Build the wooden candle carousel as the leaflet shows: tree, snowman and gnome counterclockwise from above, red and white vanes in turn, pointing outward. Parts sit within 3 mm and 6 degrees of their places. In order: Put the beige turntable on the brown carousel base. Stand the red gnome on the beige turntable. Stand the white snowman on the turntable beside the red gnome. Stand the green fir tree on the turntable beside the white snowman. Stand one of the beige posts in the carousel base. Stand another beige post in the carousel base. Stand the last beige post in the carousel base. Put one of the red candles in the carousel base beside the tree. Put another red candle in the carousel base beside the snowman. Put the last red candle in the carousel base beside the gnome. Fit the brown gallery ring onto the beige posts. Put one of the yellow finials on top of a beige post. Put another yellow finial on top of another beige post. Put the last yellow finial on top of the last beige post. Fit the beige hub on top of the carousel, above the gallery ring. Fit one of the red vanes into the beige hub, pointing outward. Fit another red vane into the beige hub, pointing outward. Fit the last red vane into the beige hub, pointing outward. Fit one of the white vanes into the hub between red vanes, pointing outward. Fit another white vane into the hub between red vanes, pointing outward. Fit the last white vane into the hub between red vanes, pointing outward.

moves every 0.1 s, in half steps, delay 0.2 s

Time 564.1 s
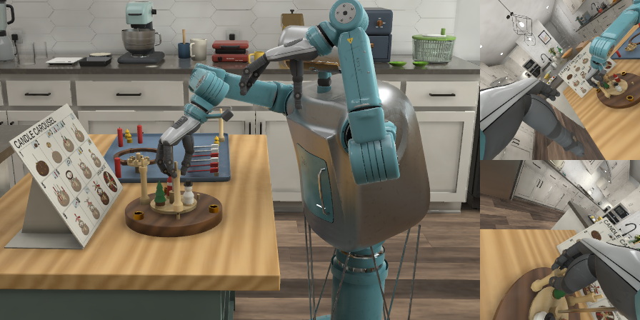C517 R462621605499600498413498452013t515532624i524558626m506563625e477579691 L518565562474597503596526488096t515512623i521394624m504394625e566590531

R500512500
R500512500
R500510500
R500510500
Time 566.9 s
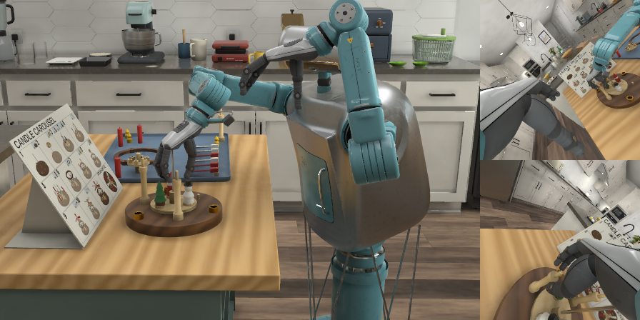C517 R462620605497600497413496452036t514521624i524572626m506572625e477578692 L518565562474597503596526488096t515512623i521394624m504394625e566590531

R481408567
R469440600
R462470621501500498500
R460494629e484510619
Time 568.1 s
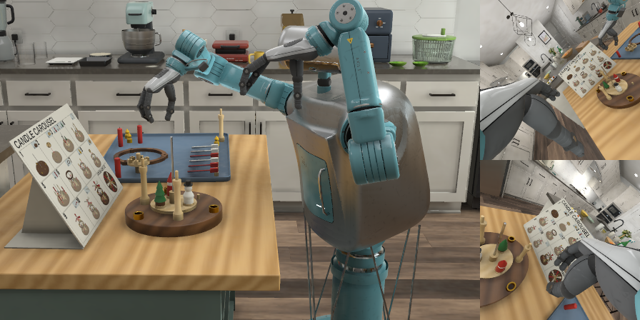C517 R441601670498600497413497451036t515521624i524572626m506572625e479581752 L518565562474597503596526488096t515512623i521394624m504394625e566590531

R462512630e547530572
R466512630503500499500e547528563
R475512630e550524558
R483512633
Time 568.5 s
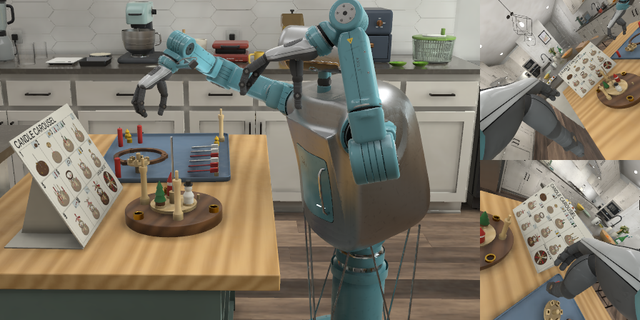C517 R433603697499600497413497451036t515521624i524572626m506572625e489588769 L518565562474597503596526488096t515512623i521394624m504394625e567590531

R496512633501500498500
R513512633
R525512631503500499500
R542512626
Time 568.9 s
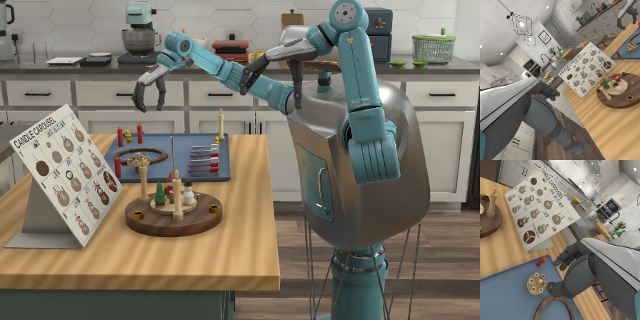C517 R430606726499600498413498451036t515521624i524572626m506572625e502593781 L518565562474597503596526488096t515512623i521394624m504394625e567590531

R553512622
R564510619
R572510613501500498500e580524529
R576510609e578528521
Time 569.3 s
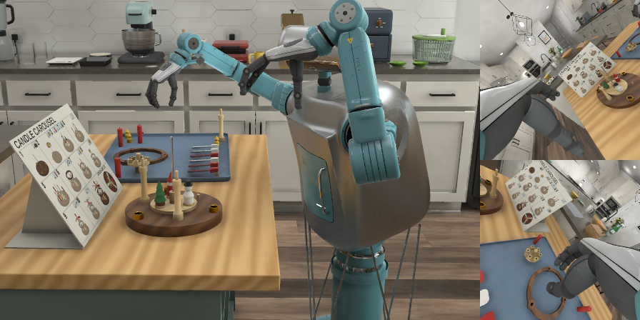C517 R439608753499600499413499451036t515521624i524572626m506572625e519598790 L518565562474597503596526488096t515512623i521394624m504394625e567590531

R576510609e570528514
R578512610
R578512610
R576510609
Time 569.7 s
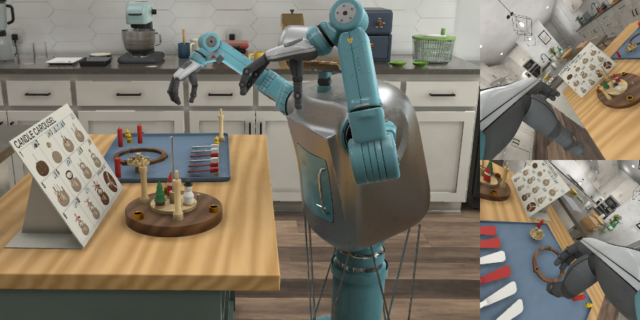C517 R455611777499600499413499451036t515521624i524572626m506572625e535603793 L518565562474597503596526488096t515512623i521394624m504394625e566590531

R574510606
R568512595504500497500e528508500
R561514584e523500499
R549518569e523494499
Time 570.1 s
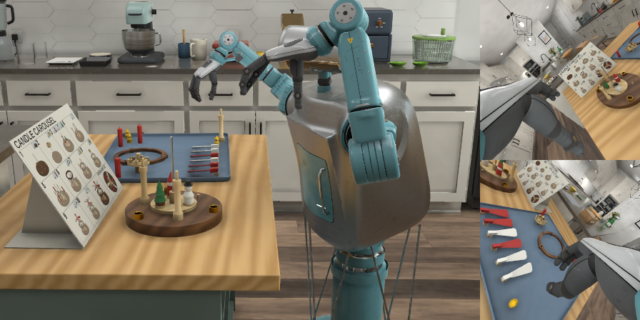C517 R471613800499600499413499451036t515521624i524572626m506572625e545606794 L518565562474597503596526488096t515512623i521394624m504394625e567590531

R535522552e522494498
R518526529
R506528510
R499518502
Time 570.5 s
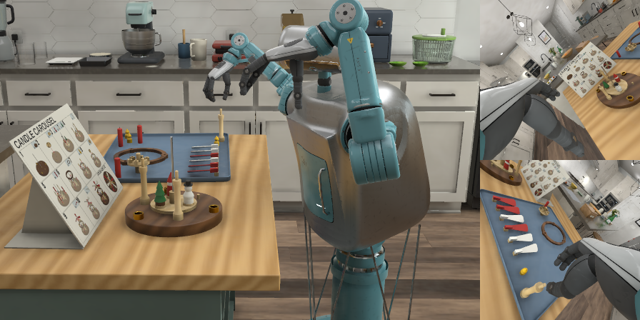C517 R481617814500600500413500451036t515521624i524572626m506572625e549605793 L518565562474597503596526488096t515512623i521394624m504394625e566590531

hold
hold
R502520497
R503538495
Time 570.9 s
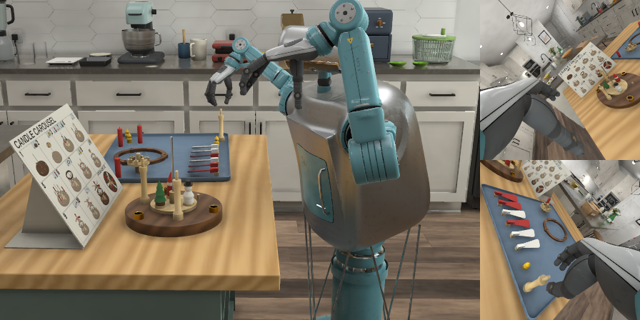C517 R481620814500600500413500451036t515521624i524572626m506572625e550606793 L518565562474597503596526488096t515512623i521394624m504394625e566590531

R502546497
R501546498
R500540500
R500528500
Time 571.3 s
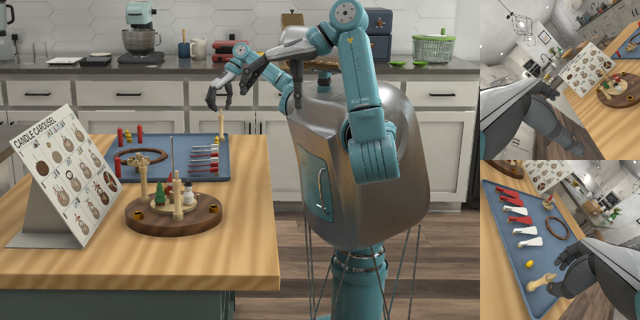C517 R481628813500600500413501451036t515521624i524572626m506572625e554610793 L518565562474597503596526488096t515512623i521394624m504394625e566590531

R500514500
hold
hold
Rt501503500i500497500m500498500
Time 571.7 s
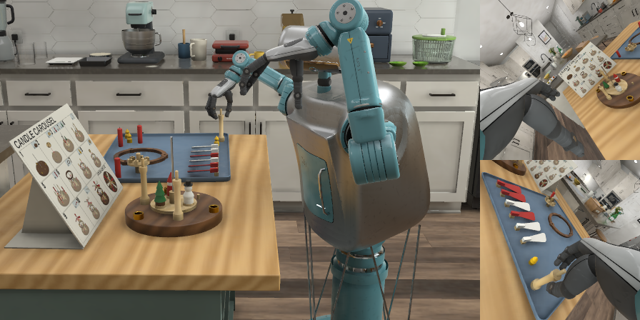C517 R481633813500600500413500451036t515521624i524572626m506572625e555611792 L518565562474597503596526488096t515512623i521394624m504394625e566590531

Rt501505500i500495500m500496500
Ri500495500m500496500
Rt500504500i500494500m500496500
Rt500504500i500494500m500496500
Ri500494500m500496500
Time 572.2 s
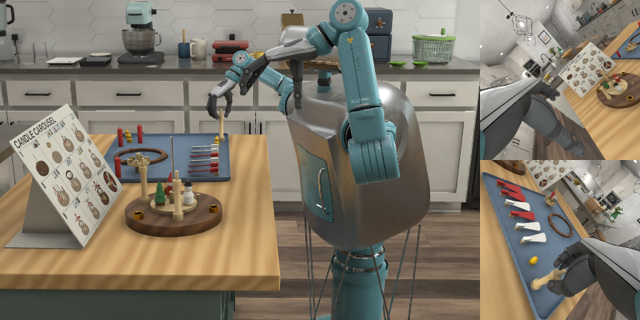C517 R481633814500600500413500451026t515526624i524566626m506568625e555611792 L518565562474597503596526488096t515512623i521394624m504394625e566590531

Rt500504500i500494500m500496500
Rt500504500i500494500m500496500
Rt500501500m500496500
Ri500498499m501500500
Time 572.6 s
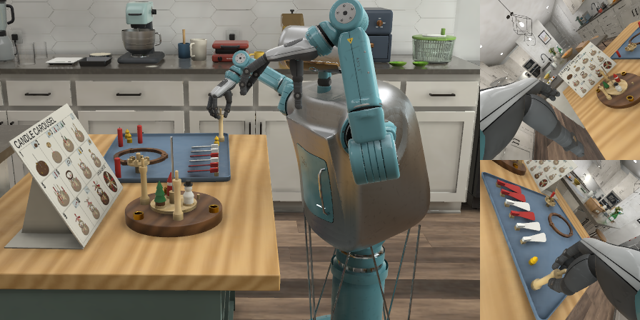C517 R481633814500600500413500451017t515530624i524559626m506563625e555611792 L518565562474597503596526488096t515512623i521394624m504394625e566590531

Rt500506498i499497498m500499499
Rt501512497i499495498m500497498
R500496500t501514496i499494498m499495498
R500474500
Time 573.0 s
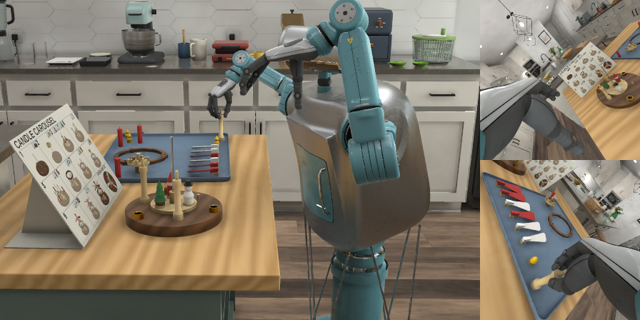C517 R481633814500600500413500451015t515530624i524558625m506563625e555611792 L518565562474597503596526488096t515512623i521394624m504394625e566590531

R497452496i499493498m500494498
R482440474
R464440450i498494498e470490504
R445454421
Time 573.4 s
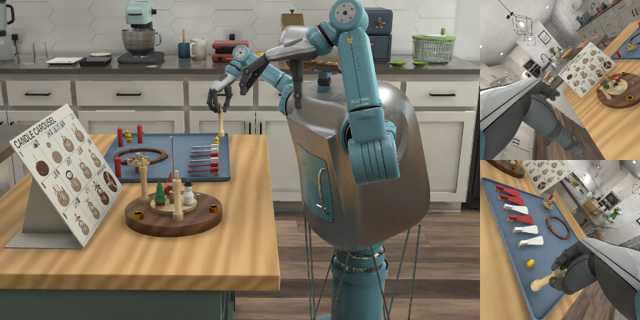C517 R480625811500600500413500451013t515532624i525557625m506563625e553608793 L518565562474597503596526488096t515512623i521394624m504394625e566590531

R429472401
R424488391
R423494388
R422496390497502501500
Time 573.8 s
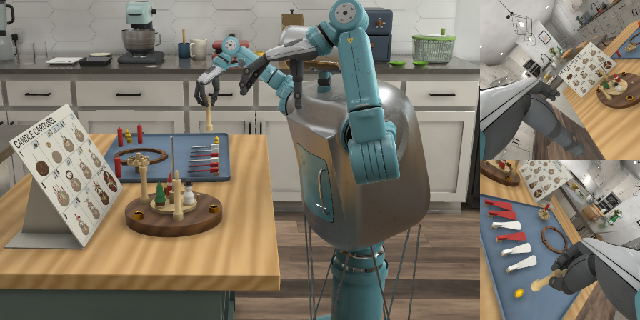C517 R468618795501600501413501451013t515532624i524557625m506563625e547606793 L518565562474597503596526488096t515512623i521394624m504394625e566590531

R422496390
R422498390499500502500
R423498388
R425498389
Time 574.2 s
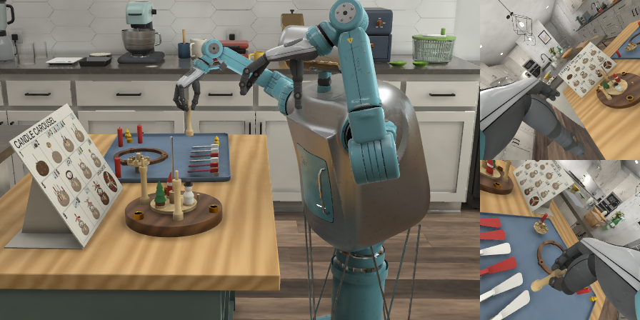C517 R450617768501600500413501452013t515532624i524557625m506563625e532601793 L518565562474597503596526488096t515512623i521394624m504394625e566590531

R428498387
R437498382
R449496378t503512497m500493497
R467496371e425484462
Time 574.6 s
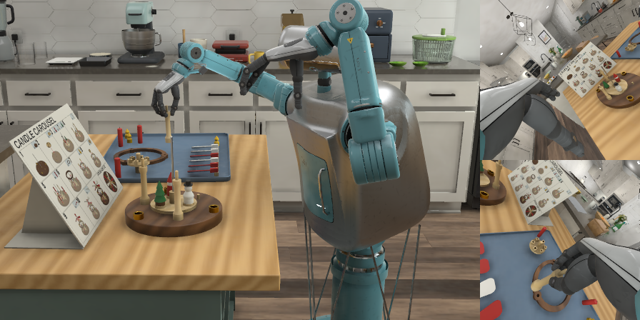C517 R437616746501600500413501451013t515532624i524557625m506563625e518598789 L518565562474597503596526488096t515512623i521394624m504394625e566590531

R485496368e430482456
R505496368e439480457
R522498370e445480455
R541496374
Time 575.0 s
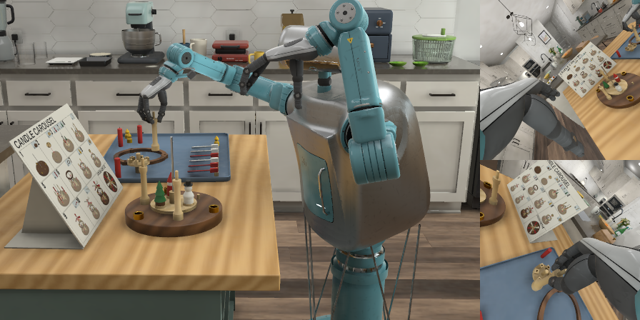C517 R432616719501600500413501451013t516531624i524557625m507562625e501594780 L518565562474597503596526488096t515512623i521394624m504394625e566590531

R552496378
R562496381
R565498383e452474439
R565498383e451468424
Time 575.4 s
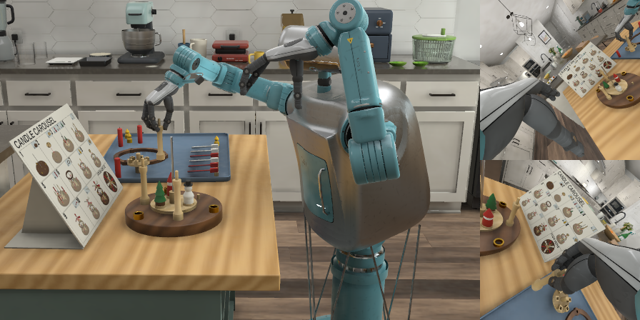C517 R441615692500600500413500451013t516531624i524557625m507562625e489591770 L518565562474597503596526488096t515512623i521394624m504394625e566590531

R565498383e450470413
R567498384498500499500e454470401
R565498388e462470396
R558500397e473470398
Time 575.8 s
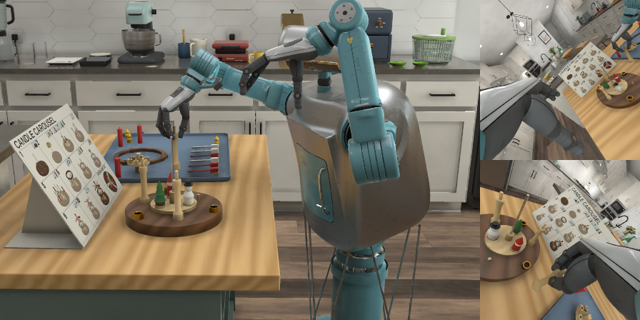C517 R456614667500600500413500451013t516531624i524557625m507562625e479584753 L518565562475597503596526488096t515512623i521394624m504394625e566590531

R551502409
R543508428
R530516446
R515526469
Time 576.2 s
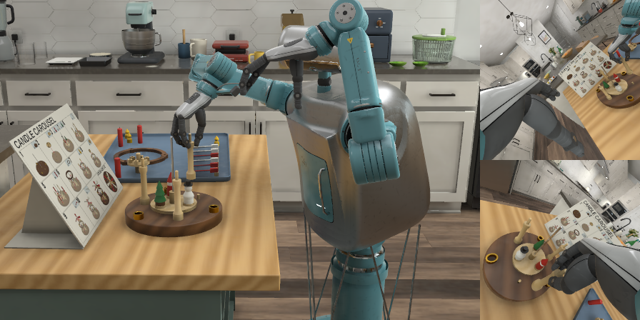C517 R469615645500600500412500452013t516531624i524557625m507562625e472578727 L518565562474597503596526488096t515512623i521394624m504394625e566590531

R506528490t500512496
R500518500
hold
R500502500
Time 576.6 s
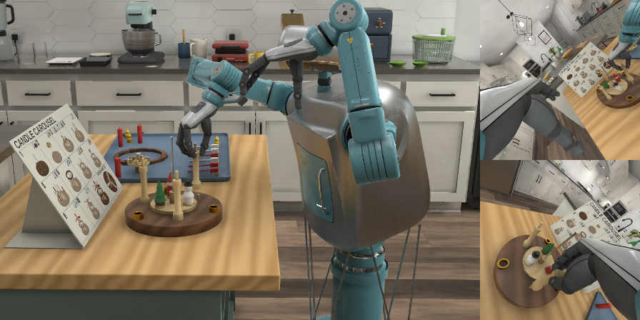C517 R471620641500600500413500452013t515531624i524557625m507562625e471580723 L518565562474597503596526488096t515512623i521394624m504394625e566590531

hold
hold
R504502497499500502500
R508504498
